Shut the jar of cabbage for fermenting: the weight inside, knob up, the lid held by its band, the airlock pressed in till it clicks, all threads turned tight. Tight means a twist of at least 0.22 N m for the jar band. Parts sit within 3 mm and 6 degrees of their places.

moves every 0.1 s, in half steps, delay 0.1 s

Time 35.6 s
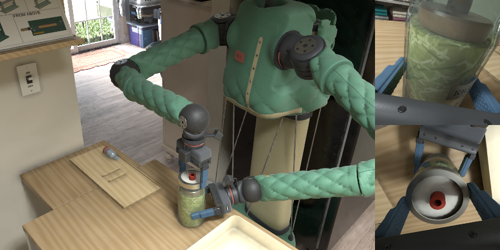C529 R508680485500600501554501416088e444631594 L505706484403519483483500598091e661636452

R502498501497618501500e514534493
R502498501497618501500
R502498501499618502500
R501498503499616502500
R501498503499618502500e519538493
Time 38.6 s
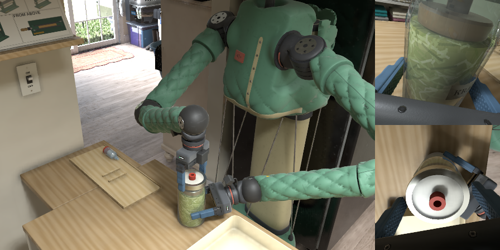C529 R508681484501600500558500582102e466675593 L505706484403518483483500598091e661636452

R501496503500400500500
R499496502500396500500
R500496504500398500500
R500496504500396500500e478456494
R501496503498394499500
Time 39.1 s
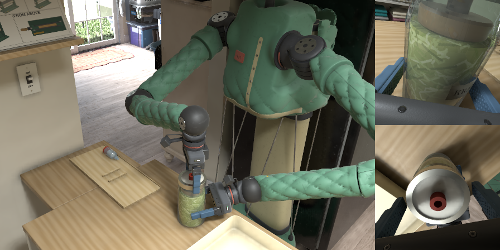C529 R508681485500600501474499596102e457663594 L505706484403518483483500598091e661636452

R501496503498396499500
R498494504500398500500e485460493
R501496503500398500500
R501498503500396500500
R501496503500394500500e493468492
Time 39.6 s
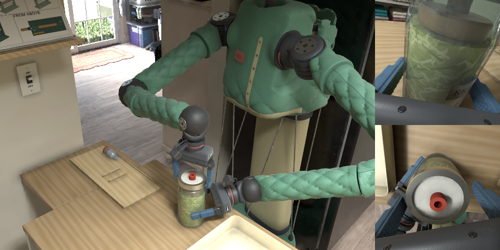C529 R508681484499600500407499537102e451652594 L505706484403518483483500598091e661636452

R501496503501396498500
R501496503501402498500
R498496504500438500500
R500496504498474499500
hold
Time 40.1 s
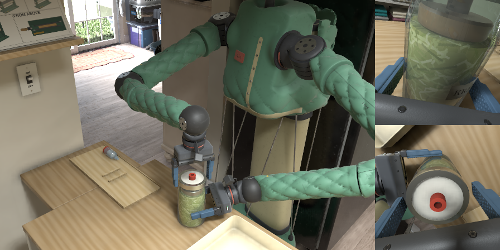C529 R508681484499600500407500464102e448644594 L505706484403518483483500598091e661636452

R501496503500500500468
hold
hold
hold
R500498504500508500500
